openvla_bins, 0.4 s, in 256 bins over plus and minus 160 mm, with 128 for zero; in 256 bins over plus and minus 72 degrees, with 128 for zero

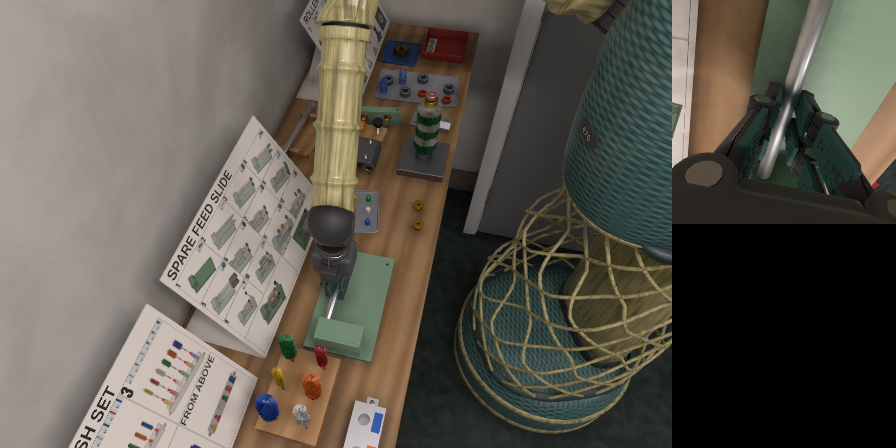R 2 130 1096, 5 58 81, 97 18 -18, 15. Base. Camera 1021, -5 -58 -82

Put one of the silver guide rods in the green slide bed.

126 135 123 128 129 127 0 128 128 128
